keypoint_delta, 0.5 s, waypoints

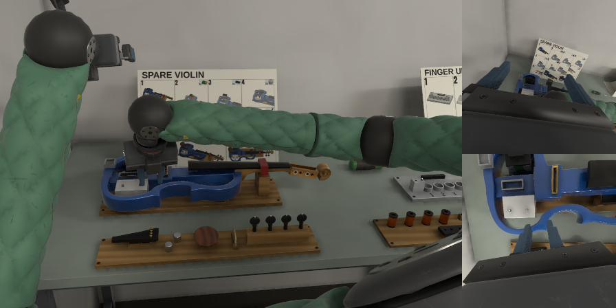R -182 526 850, -13 92 38, 95 1 30, 30. L -241 219 769, -7 36 93, 99 -6 9, 110. Base. Camera 1503, 1 47 88, 100 -1 0

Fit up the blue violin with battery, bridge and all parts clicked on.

R555524396490499492485498504 L501500500499500500499500500 B500500500
